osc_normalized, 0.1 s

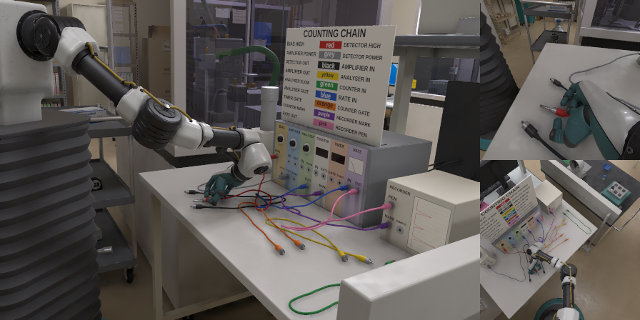R 284 -450 801, -39 37 -85, 69 73 0, 15, tips 17 26 106, 18 68 108, 6 44 74, -10 40 66, -21 40 59. Base. Camera -703 -1078 1266, 85 45 -27, 47 -88 3

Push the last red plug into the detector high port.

[0.001, 0.002, -0.003, 0.000, 0.000, 0.000, 0.68, 0.000, 0.000, 0.000, 0.000, 0.000, 0.000, 0.000, 0.000, 0.000, 0.000, 0.000, 0.000, 0.000, 0.000, 0.000, 0.000, 0.000, 0.000]
